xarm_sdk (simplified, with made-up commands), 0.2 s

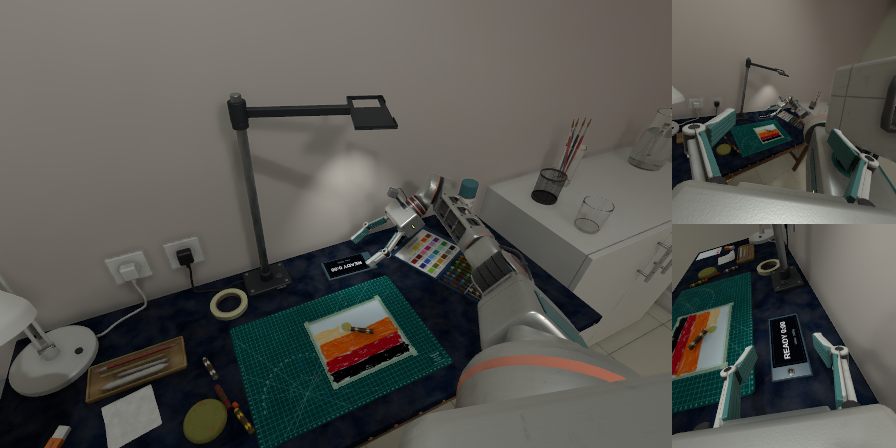R 471 -762 806, 59 56 -59, 69 -73 -1, 95. L 328 99 1316, 11 -98 -18, -99 -13 10, 144. Camera 252 -23 1512, 30 -72 -62, -92 -38 0
right.set_servo_cartesian([470.9, -762.0, 805.9, -179.5, -54.0, 42.8])
right.set_gripper_position(563)
left.set_servo_cartesian([328.0, 99.2, 1316.3, 150.7, -78.3, -53.6])
left.set_gripper_position(850)

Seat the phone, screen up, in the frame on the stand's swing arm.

right.set_servo_cartesian([479.2, -757.6, 778.9, -179.6, -54.0, 42.9])
left.set_servo_cartesian([328.1, 99.1, 1316.3, 150.7, -78.4, -53.6])
